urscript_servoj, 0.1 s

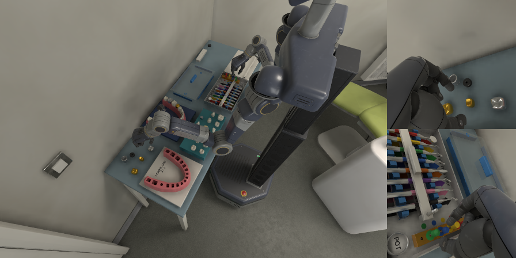R joints 33 -6 15 112 37 -102 -83, 307 -307 77, 0 -6 -100, 72 69 -4, 10, tips 14 29 125, 16 64 125, 7 44 72, -10 41 65, -22 39 59. L joints 43 28 -13 92 11 -83 -6, 504 438 161, -1 0 -100, -93 -36 1, 25, tips 15 -19 124, 15 -75 125, 6 -44 75, -10 -40 66, -21 -39 60. Torso joints 711. Base. Camera 72 751 1025, 25 -48 -84, -88 -47 0
servoj([0.5687, -0.1044, 0.2570, 1.9624, 0.6487, -1.7766, -1.4436]) # right
rq_move(230) # right
set_thumb([0.014, 0.029, 0.125]) # right
set_index([0.016, 0.064, 0.125]) # right
set_middle([0.007, 0.044, 0.072]) # right
set_ring([-0.010, 0.041, 0.065]) # right
set_little([-0.022, 0.039, 0.059]) # right
servoj([0.7431, 0.4874, -0.2286, 1.6047, 0.1879, -1.4436, -0.0960]) # left
rq_move(188) # left
set_thumb([0.015, -0.019, 0.124]) # left
set_index([0.015, -0.075, 0.125]) # left
set_middle([0.006, -0.044, 0.075]) # left
set_ring([-0.010, -0.040, 0.066]) # left
set_little([-0.021, -0.039, 0.060]) # left
set_torso([0.711])
set_base([0.000, 0.000, 0.0000])

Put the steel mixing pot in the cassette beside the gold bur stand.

servoj([0.5489, -0.0294, 0.2335, 2.0026, 0.6270, -1.7995, -1.2670]) # right
set_thumb([0.015, 0.030, 0.124]) # right
set_index([0.015, 0.064, 0.125]) # right
set_middle([0.007, 0.044, 0.073]) # right
servoj([0.6959, 0.5624, -0.2195, 1.4234, 0.0979, -1.3238, 0.0394]) # left
rq_move(187) # left
